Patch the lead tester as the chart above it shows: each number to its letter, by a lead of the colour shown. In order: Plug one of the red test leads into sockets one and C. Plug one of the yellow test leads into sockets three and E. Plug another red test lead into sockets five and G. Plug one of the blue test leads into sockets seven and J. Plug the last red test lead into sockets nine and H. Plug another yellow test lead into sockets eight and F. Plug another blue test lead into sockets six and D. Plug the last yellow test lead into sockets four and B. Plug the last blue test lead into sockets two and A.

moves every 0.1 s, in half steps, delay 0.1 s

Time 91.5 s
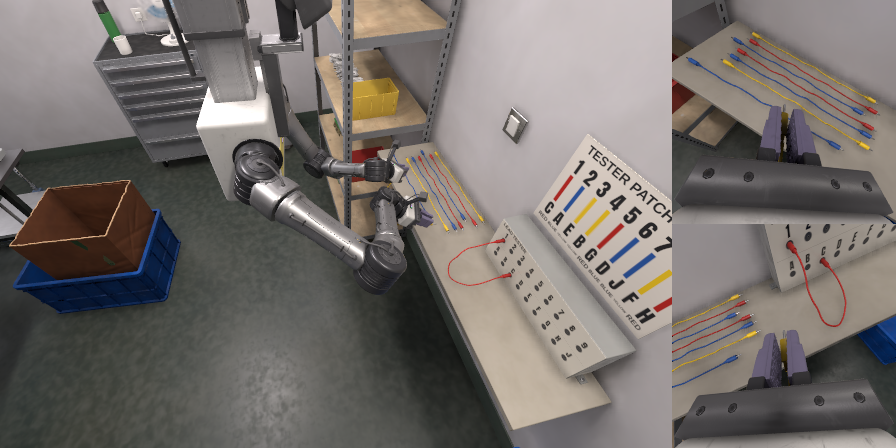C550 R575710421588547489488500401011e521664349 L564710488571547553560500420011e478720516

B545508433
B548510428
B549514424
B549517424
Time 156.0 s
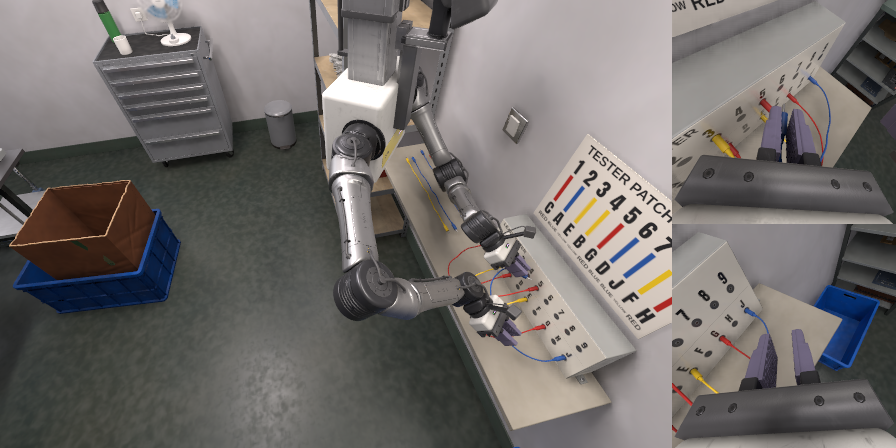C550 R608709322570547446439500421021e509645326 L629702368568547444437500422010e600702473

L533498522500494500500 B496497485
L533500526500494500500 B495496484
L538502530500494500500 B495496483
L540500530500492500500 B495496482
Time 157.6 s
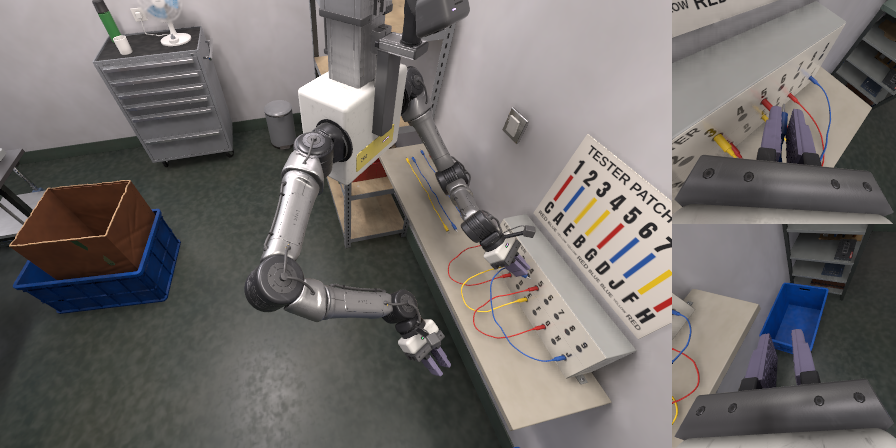C550 R557709304555547431422500438021e462645330 L629702368569547444437500422010e603706472

L554500546500492500500 B495492476
L554500546500490500500 B494492476
L554500546500490500500e516506536 B494492475
L552502550502490500500 B494492475
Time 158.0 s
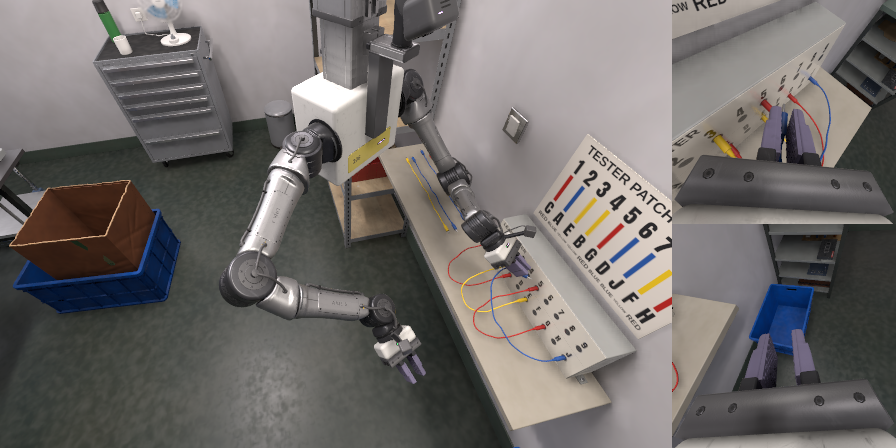C550 R541709300550547427418500443021e448645333 L630702368568547444437499422010e604706472

L554500548500490500500 B494492475
L556500550500490500500 B495491475
L554500550500490500500 B496491475
L554500548500490500500 B495491475
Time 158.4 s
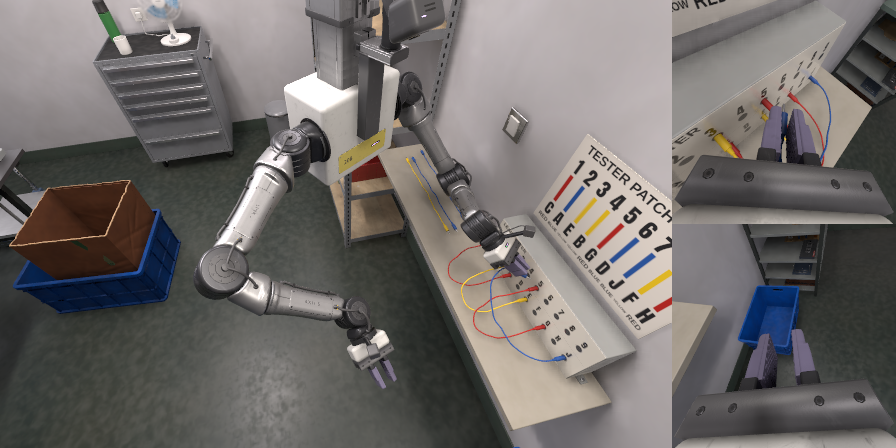C550 R523709297544547424413500450021e433645337 L629702368568547444437500423010e605707471

L554500550500490500500 B495492475
L552500552500490500500 B495491475
L554500552500490500500e517502542 B496491475
L552500550500490500500 B496491476
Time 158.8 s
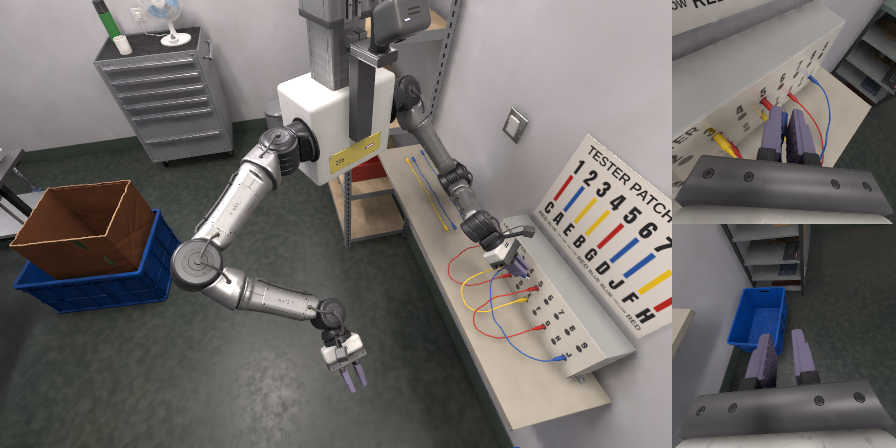C550 R505709295538547421410500457021e418645342 L629702368568547444437500423010e606706471

L552500550500490500500 B496491476
L554500552500490500500 B496491476
L552500548500490500500 B496492476
L550500549500490500500 B497492476
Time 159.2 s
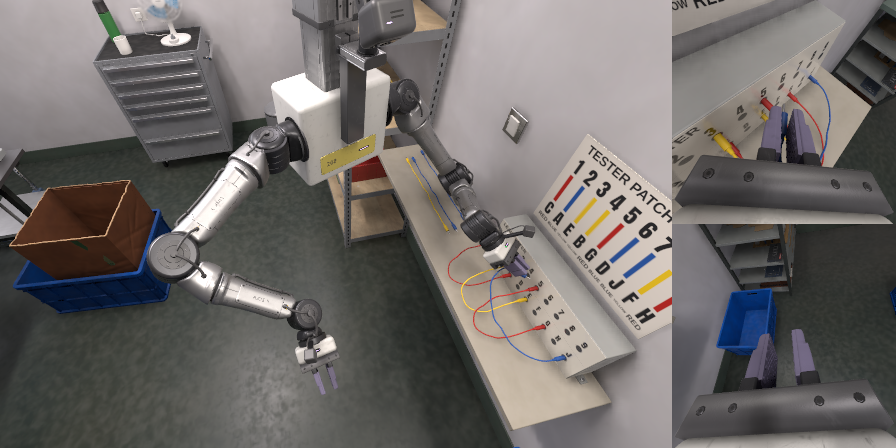C550 R488709294532547418407500463021e405645347 L629703368568547444437500423010e606706472

L548500551500490500500 B498491477
L550498547500490500500 B497491477
L548500547502492500500e515496541 B497492478
L544502549502492500500 B498492478
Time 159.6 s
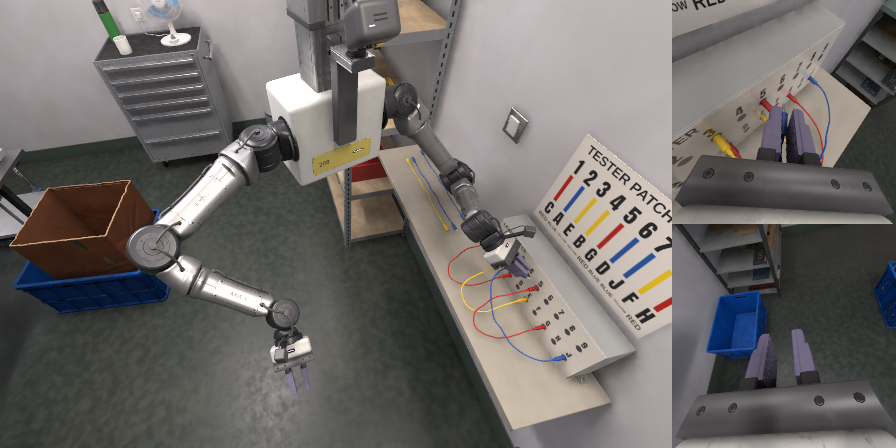C550 R471709294526547416405500470021e392645353 L629702368568547444437499422010e607705471

L545500545500490498500 B498492479
L545498543500490498500 B497492479
L541500546500492500500 B498492480
L539502546500492500500 B499493480
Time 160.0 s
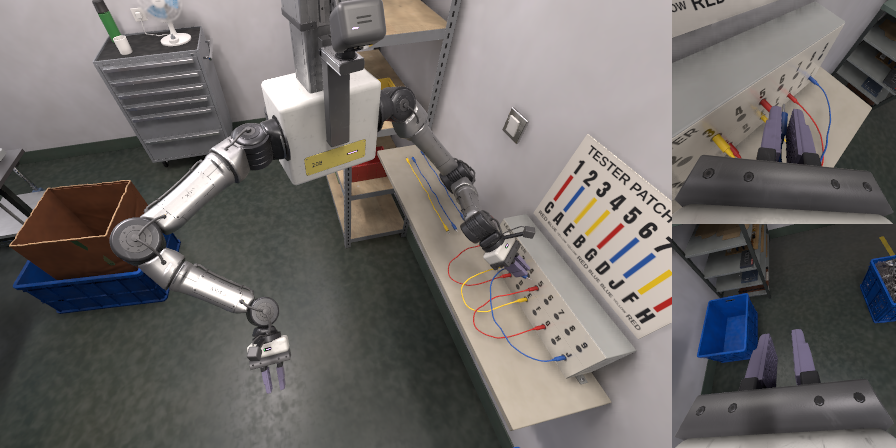C550 R456709295521547414403500477021e381645359 L629702368569547444437500422010e607703472

L541500540500492500500 B498493481
L539498540500494500500 B498493482
L535500540500494500500 B499494483
L534500536500494500500 B499494483
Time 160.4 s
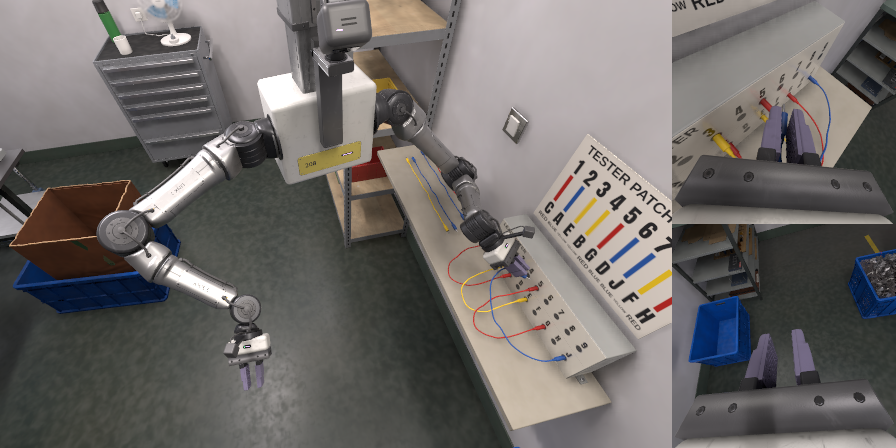C550 R443709296516547413402500482021e372645364 L629702368568547444437500423010e608700472

L536498534500492500500 B499494484
L530500535500494500500 B500494485
L528502531500494500500e507494529 B500495486
L529498529500494500500e507494527 B499495486
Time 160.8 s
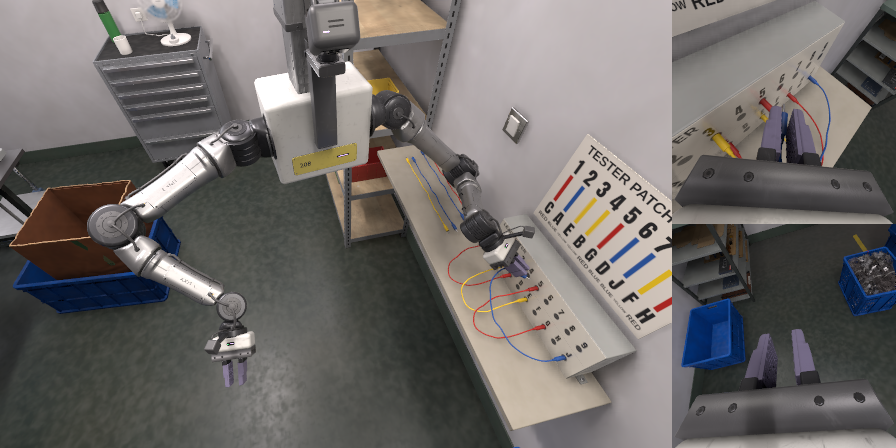C550 R432709298511547413401500487021e365645369 L629703368568547444437500423010e609698473

L526500529 B499495487
L523500528500496500500 B500496489
L523500524500494500500 B500496490
L523500522 B499496490
